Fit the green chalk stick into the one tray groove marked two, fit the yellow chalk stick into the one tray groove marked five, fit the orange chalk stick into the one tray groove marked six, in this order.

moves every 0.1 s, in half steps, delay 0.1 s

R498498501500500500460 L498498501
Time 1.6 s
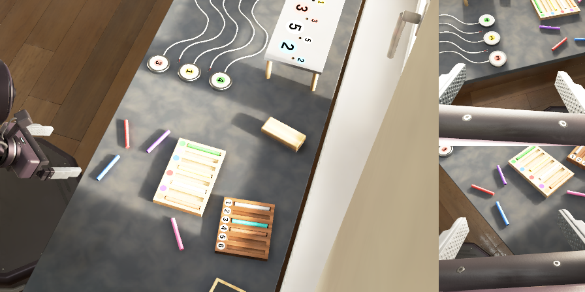C557 R429796440561567542557500418110e420687394 L434788558562562452438501421110e320745619

R506502504501502502460
R520508510500506504460
R541514520499512507460
R561518528499518512460
R572524534499524516460
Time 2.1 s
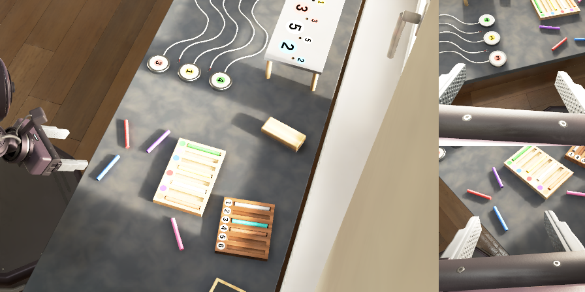C557 R436799443561570538551502414070e420686394 L434788558562562452438501421110e321745619

R578526537497526517460
R581524538497526517464
R583522537498526514500
R582524536498526514500 L496500500
R582524536498526514500
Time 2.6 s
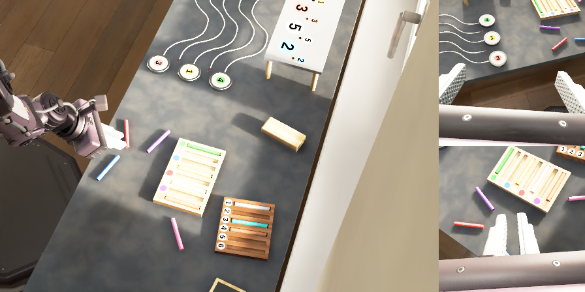C557 R459806454557579522528507404013e419688393 L434788558562562452438501421110e321745619

R582524536497528513500
R580526536495528513500
R580528536495528512500
R579528535496528511500
R576534536496530511500
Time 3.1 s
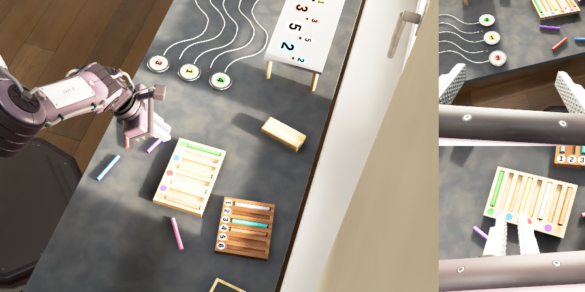C557 R485815465551586504498506400013e428712399 L434788558562562452438501421110e320744619

R573540535495530509500
R567546532495528507500e548582575
R557554525495526507500
R538550519495522504500
R516542510497516504500
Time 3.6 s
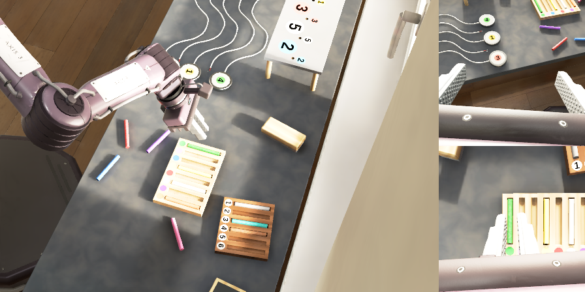C557 R502827472545589489474501403013e438730414 L434788558562562452438501421110e320744619

R503526501498508501500
R499510498
L497498499
R497498499500500500500
hold
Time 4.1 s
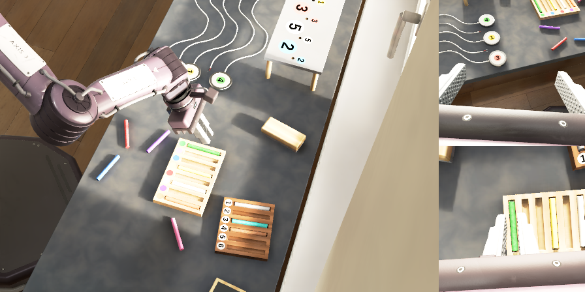C557 R503832473543589486469500405013e440735420 L434788558562562452438501421110e320744619

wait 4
R497496499
hold
hold
R498502501
R496520502
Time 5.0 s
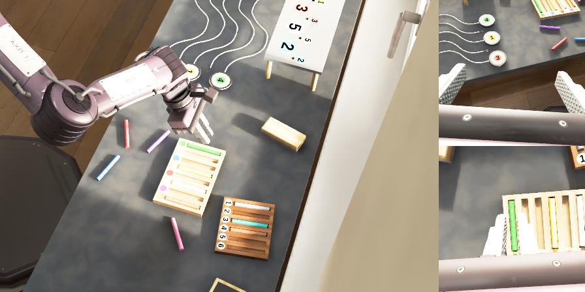C557 R503832473543589486469500405013e440735420 L434788558562562452438501421110e320744619

R496540502
R498548501
R498546501
R496532500
R497516499
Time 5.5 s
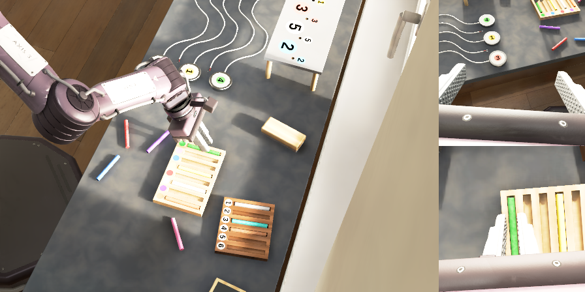C557 R503842473543589486469500405013e440739424 L434788558562562452438501421110e320744619

R499506498
hold
hold
hold
R498500501500500500495
hold
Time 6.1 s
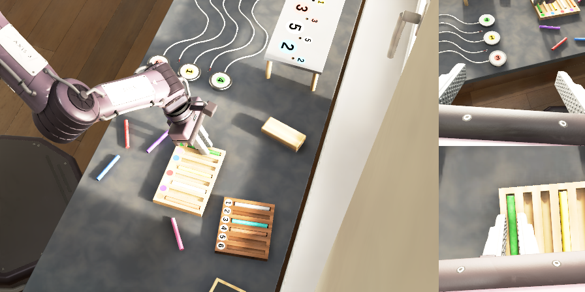C557 R503844473543589486469500405012e440740424 L434788558562562452438501421110e320744619

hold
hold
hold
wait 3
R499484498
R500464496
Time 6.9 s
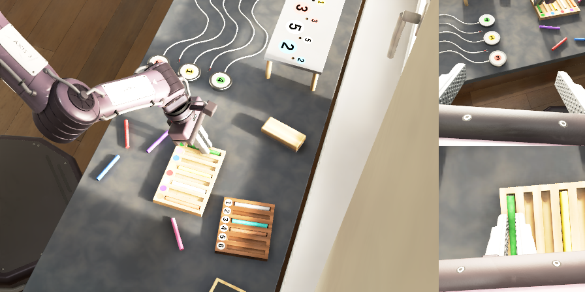C557 R503844473543589486469500405008e440740425 L434788558562562452438501421110e320744619

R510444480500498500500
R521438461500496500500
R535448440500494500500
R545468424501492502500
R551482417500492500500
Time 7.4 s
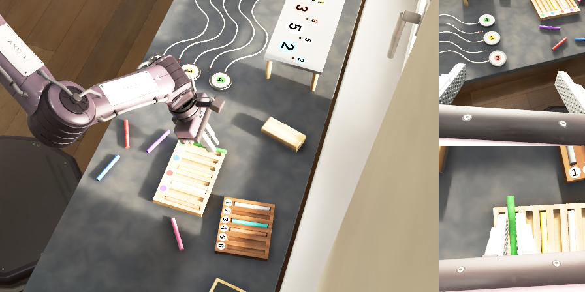C557 R509831463544589487472500404005e439730415 L434788558562562452438501421110e320744619

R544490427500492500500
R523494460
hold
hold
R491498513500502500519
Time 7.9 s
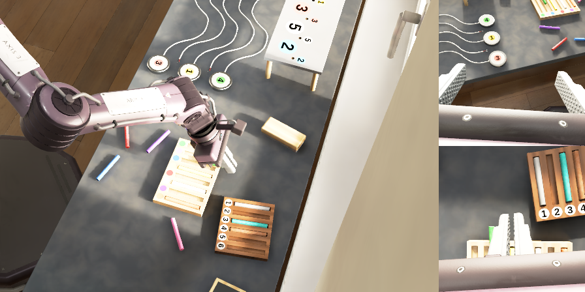C557 R517829451544589490477500403005e438728413 L434788558562562452438501421110e320744619

R482500527
R473504540499502498500
R467506547499504498500
R472508543499504498500
R481508529499504498500
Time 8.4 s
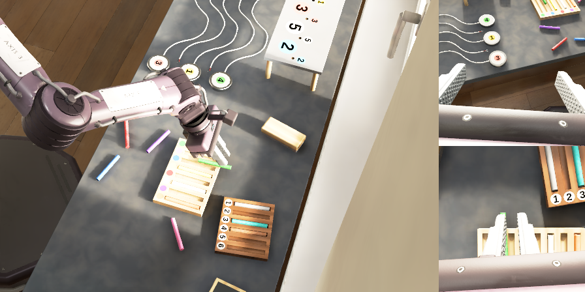C557 R512830459544589488475500403020e439730414 L434788558562562452438501421110e320744619

R490504516
R495500504
hold
hold
R497518499
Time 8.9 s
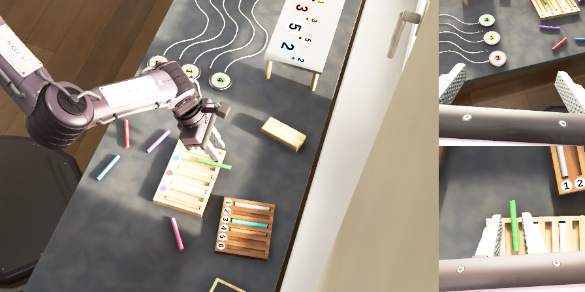C557 R510832463544589487473500404024e439732416 L434788558562562452438501421110e320744619

R497538499
R497544499
R497538499
R498528501
R498514501
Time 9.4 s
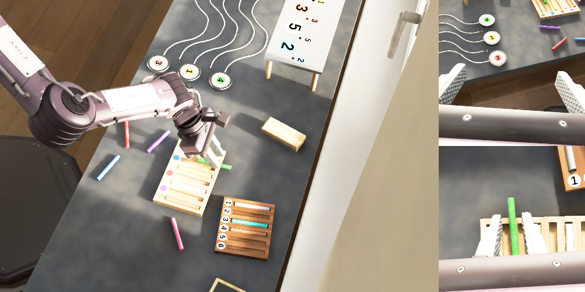C557 R510841462544589487473500404024e439736419 L434788558562562452438501421110e320744619

hold
hold
hold
R499498498500500500483
hold
R498498501
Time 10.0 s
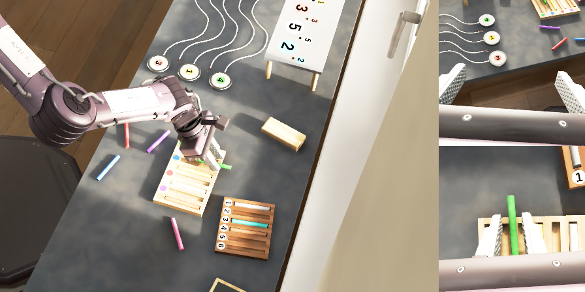C557 R510843462544589487473500404024e439737420 L434788558562562452438501421110e320744619

hold
hold
hold
hold
hold
R499482498
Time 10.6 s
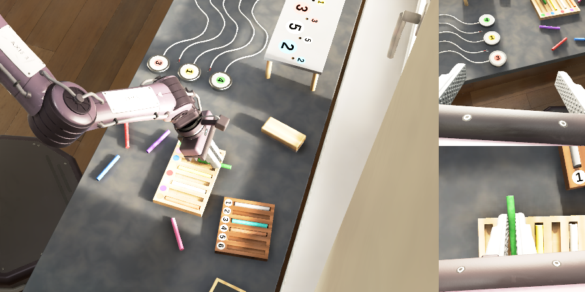C557 R510843462544589487473500404009e439737420 L434788558562562452438501421110e320744619

R500464496500498500500
R509446482
R520440463500496500500
R534454443500494500500
R544472427500494500500
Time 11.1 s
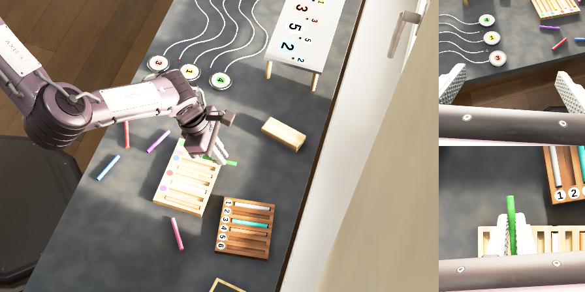C557 R513831457544589488475500403009e439731415 L434788558562562452438501421110e320744619

R549488418500494500500
R549498418500492500500
R544504423500492500500
R541508429500494500500
R529512450
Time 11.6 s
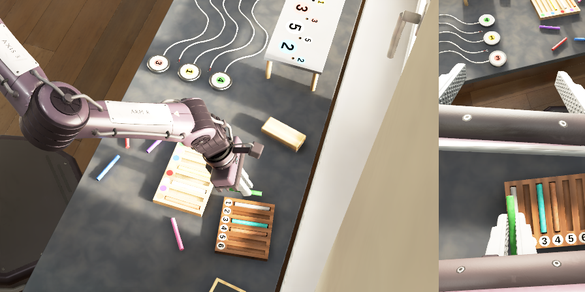C557 R528831433544589492482500402009e439727413 L434788558562562452438501421110e320744619

R518510469499498498500
R508504485
R500500496
hold
hold
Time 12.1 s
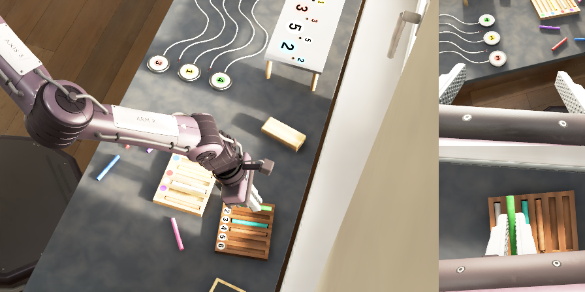C557 R531833429545589492483500401009e439728414 L434788558562562452438501421110e320744619

R496516502
R495536504
R494544505
R496540502
R496528500
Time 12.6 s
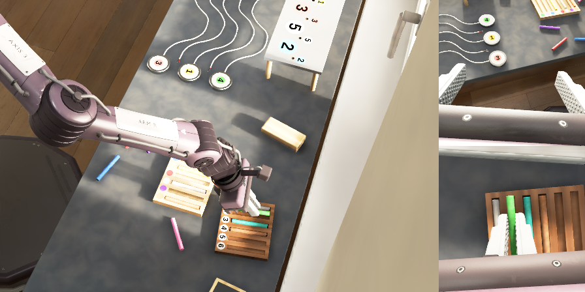C557 R530841429545589492483500401009e440732418 L434788558562562452438501421110e320744619

R496514502
hold
R496500502
hold
hold
R498498501500500500504
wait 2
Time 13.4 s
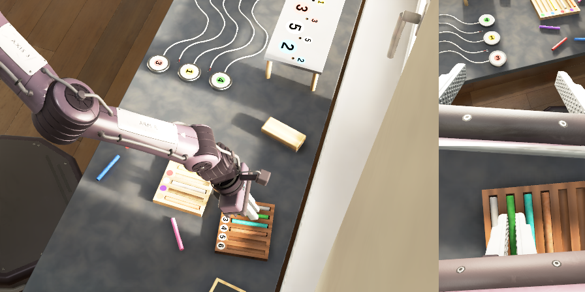C557 R530844429545589492483500401009e441735421 L434788558562562452438501421110e320744619

hold
hold
hold
hold
hold
R496480502
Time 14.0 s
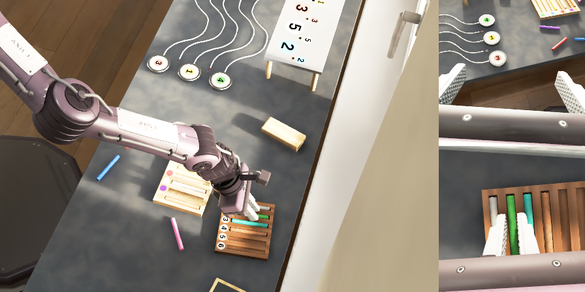C557 R530844429545589492483500401012e441735421 L434788558562562452438501421110e320744619

R493460504
R478444515500504500500
R461438530500508500500
R443450548501508502500
R428468562501508502500
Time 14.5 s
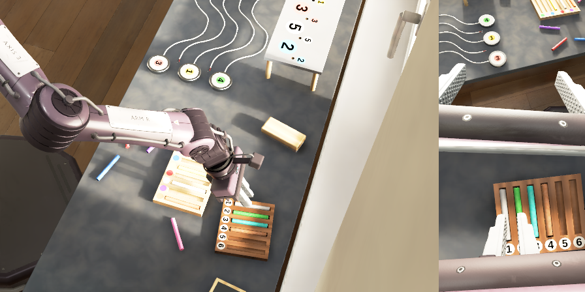C557 R525832434545589490479500402013e438728412 L434788558562562452438501421110e320744619

R422486567500510500500
R422494567500510500500
R423504567501510502500
R432508560500510500500
R447514546500506500500
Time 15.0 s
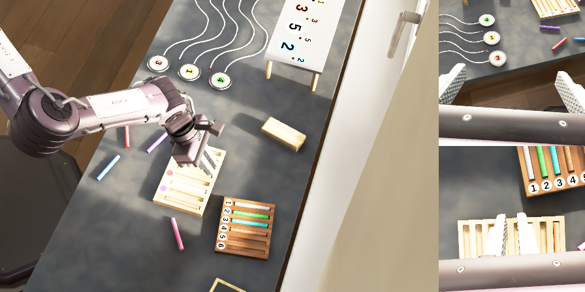C557 R502830454543589486470500405013e435727409 L434788558562562452438501421110e320744619

R465514528500504500500
R482508513
hold
hold
R498498501
R498502501
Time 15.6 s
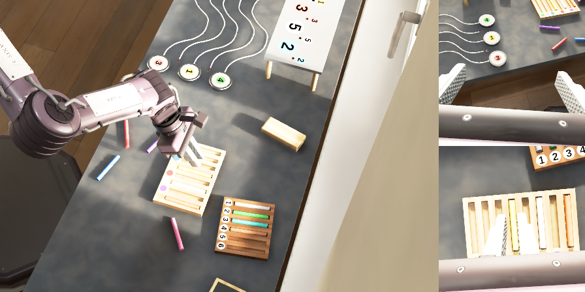C557 R498833457543589485468500405013e434729410 L434788558562562452438501421110e320744619

R498518501
R497536499e508516516
R497544499
R500542500
R497530499
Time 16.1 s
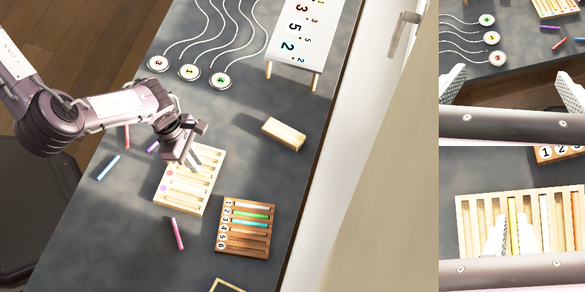C557 R498841457543589485468500405013e435732412 L434788558562562452438501421110e320745619

R497516499
hold
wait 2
R497500499500500500495
hold
hold
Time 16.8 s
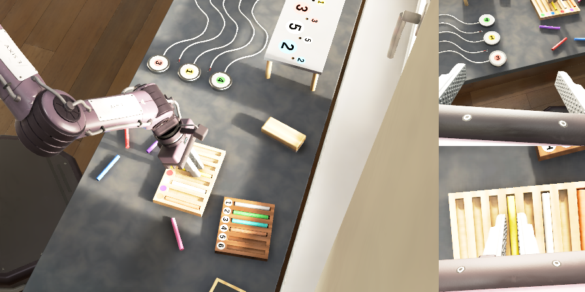C557 R498844457543589486468500405012e435734414 L434788558562562452438501421110e320745619

hold
hold
hold
R497482499
R500464496
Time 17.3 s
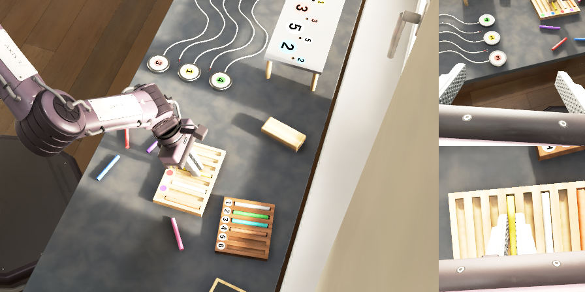C557 R498844457543589486468500405008e435734414 L434788558562562452438501421110e320745619

R514444480500498500500
R525438461500494500500
R538448441500492500500
R548468425500492500500
R554482415500492500500
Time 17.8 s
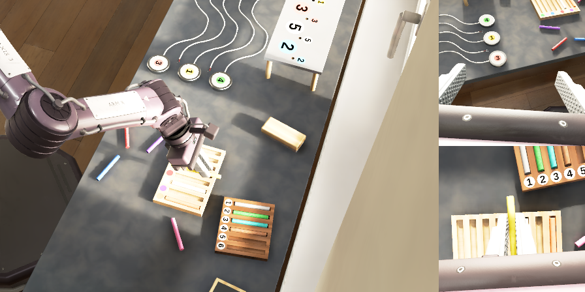C557 R505831447543589487472500404008e434725407 L434788558562562452438501421110e320745619

R554490415500492500500
R553496418500492500500
R553500418500492500500
R552502421500492500500
R545506429500492500500
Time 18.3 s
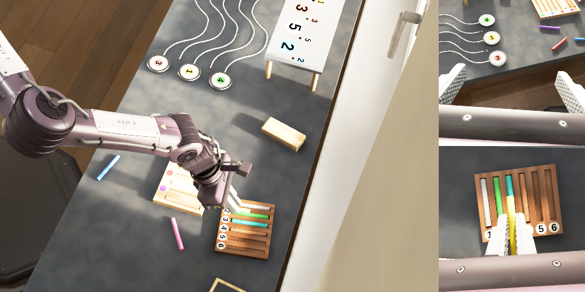C557 R521830424544590491480500402008e434722405 L434788558562562452438501421110e320745619

R532512447
R519512466499498498500
R507506483
R500500496
hold
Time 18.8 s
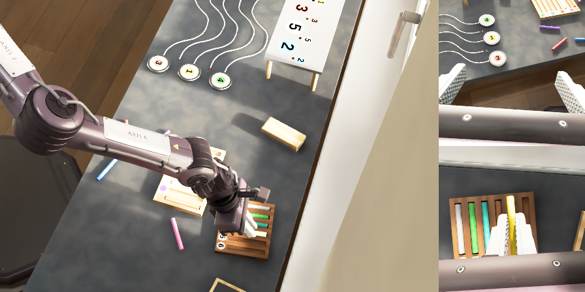C557 R528833413544589492483500401008e436725409 L434788558562562452438501421110e320745619

hold
R498518501
R498538501
R498544501
R498536501
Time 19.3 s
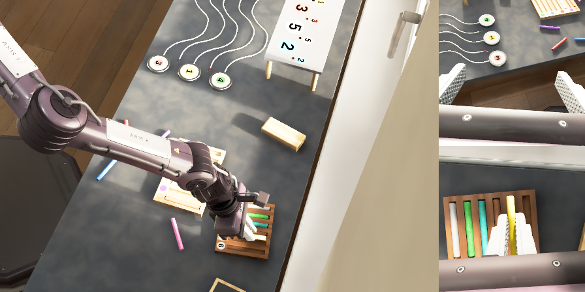C557 R528839413544589492483500401008e437729412 L434788558562562452438501421110e320745619

R496526502
R498514501
R497504499
hold
hold
hold
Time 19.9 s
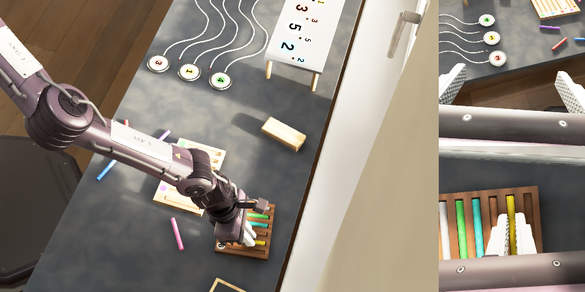C557 R528844413544589492483500401008e438734417 L434788558562562452438501421110e320745619

R498498501500500500504
hold
hold
hold
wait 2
R496480502
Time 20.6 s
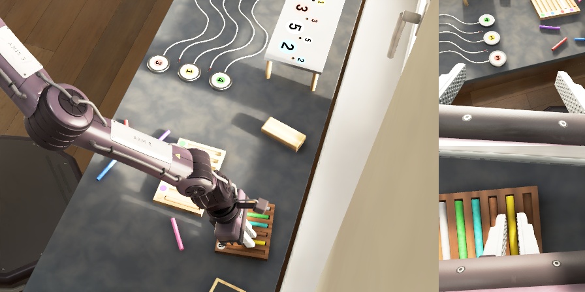C557 R528844413544589492483500401012e438734417 L434788558562562452438501421110e320745619

R491460504
R475442512500504500500
R455436526500508500500
R435450541500508500500
R420470550500508500500
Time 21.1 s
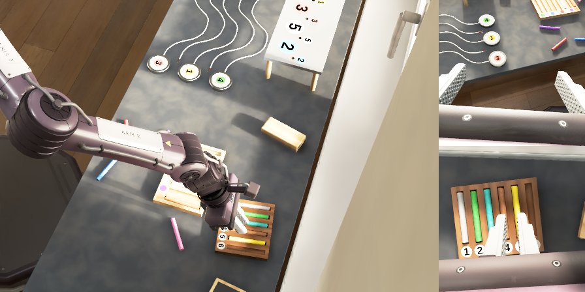C557 R521832417544589490479500402012e434724407 L434788558562562452438501421110e320745619

R412486557500510500500
R412496557500512500500
R414504556501510502500
R420508550501508502500
R440512536500506500500
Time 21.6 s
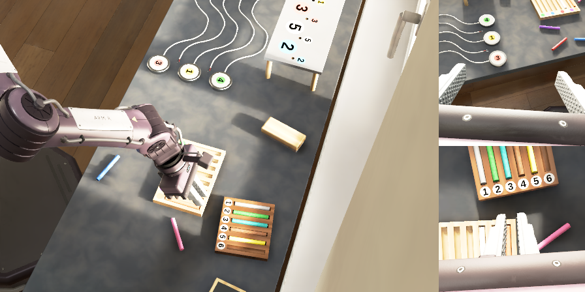C557 R498830432543590487471500404012e429716400 L434788558562562452438501421110e320745619

R460514524
R479510512500502500500
hold
hold
R498498501
R498502501
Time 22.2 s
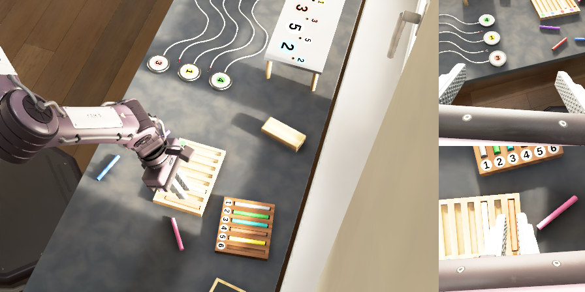C557 R491833436542589485468500405012e429717400 L434788558562562452438501421110e320745619

R498518501
R498536501
R498544501
R498542501
R498528501
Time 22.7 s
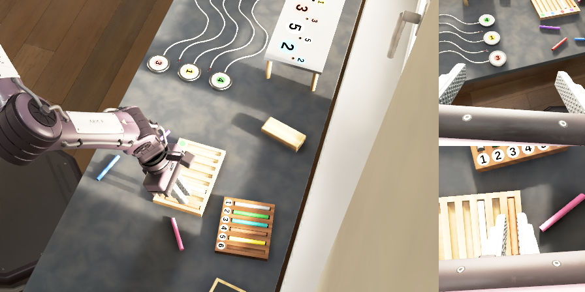C557 R491841436542590485468500405012e429724403 L434788558562562452438501421110e320745619

R496514502
R497506499
hold
hold
hold
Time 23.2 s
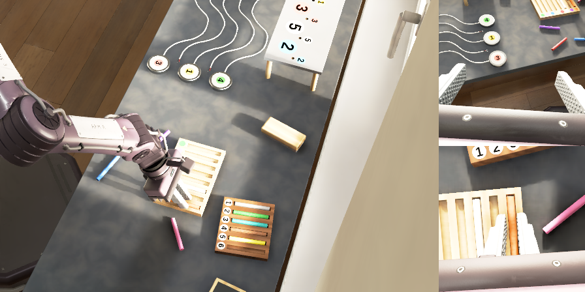C557 R491844436542589486468500405012e429725403 L434788558562562452438501421110e320745619

R497500499500500500495
hold
hold
hold
hold
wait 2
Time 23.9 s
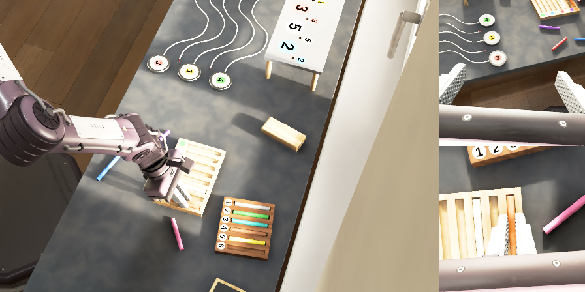C557 R491844436543589486468500405008e429725403 L434788558562562452438501421110e320745619

hold
R497482499
R503460496
R522442482500496500500
R540436467500492500500
R559450451500490500500
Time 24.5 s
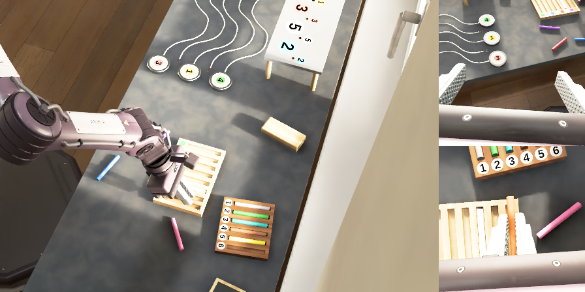C557 R496833432543589487471500404008e429717400 L434788558562562452438501421110e320745619

R575470439500490500500
R580486432500490500500
R582494435500490500500
R577500435500492500500e524524526
R571504441500492500500
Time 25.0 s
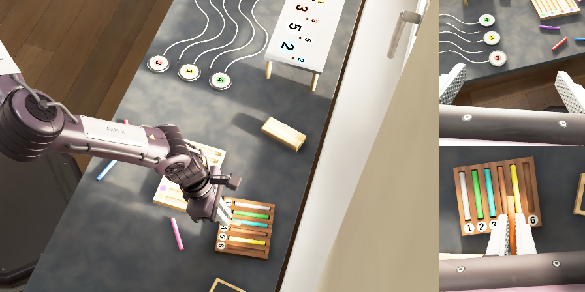C557 R518830415543590491480500402008e432719403 L434788558562562452438501421110e320744619

R554508456499494498500
R532514473499496498500
R514508487
hold
hold
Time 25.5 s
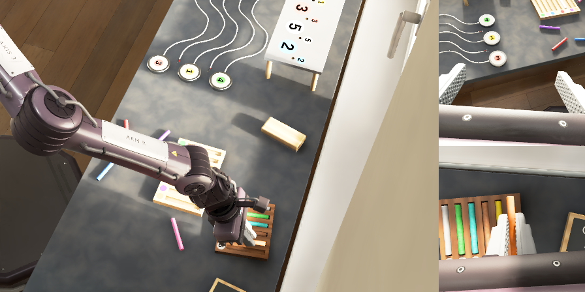C557 R527833408544590492483500401008e436725409 L434788558562562452438501421110e320744619

hold
R498518501
R500538500
R499544503
R498538501
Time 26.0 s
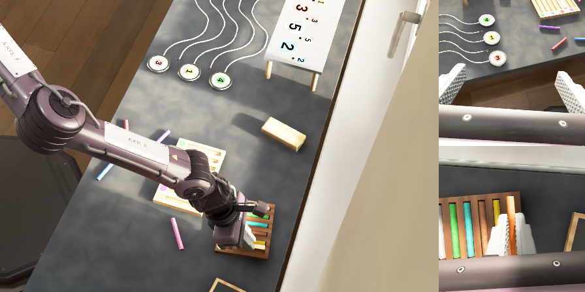C557 R527838408544589492483500401008e437728411 L434788558562562452438501421110e320744619

R496526500
R496512500
R498504501
R498498501
hold
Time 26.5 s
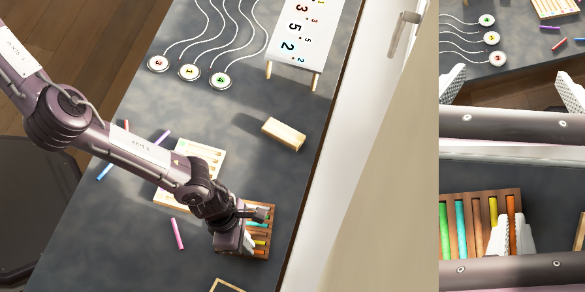C557 R527844408544589492483500401008e438733416 L434788558562562452438501421110e320744619

hold
R498498501500500500505
hold
hold
hold
hold
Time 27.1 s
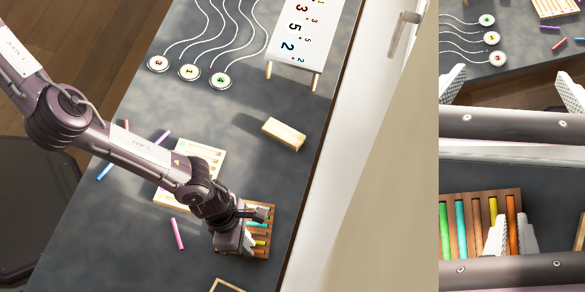C557 R527844408544589492483500401013e438733416 L434788558562562452438501421110e320744619

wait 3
R496496502
hold
hold
R496482500
R492462502
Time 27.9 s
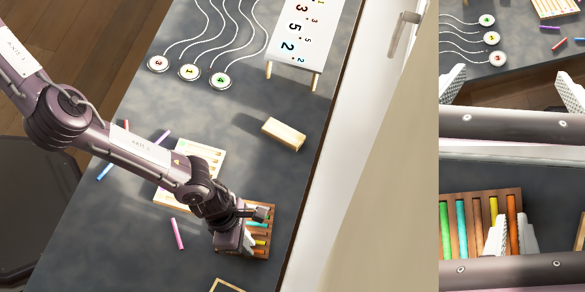C557 R527844408544590492483500401013e438733416 L434788558562562452438501421110e320744619

R485440501
R477424503
R469418504
R463422507
R470438506
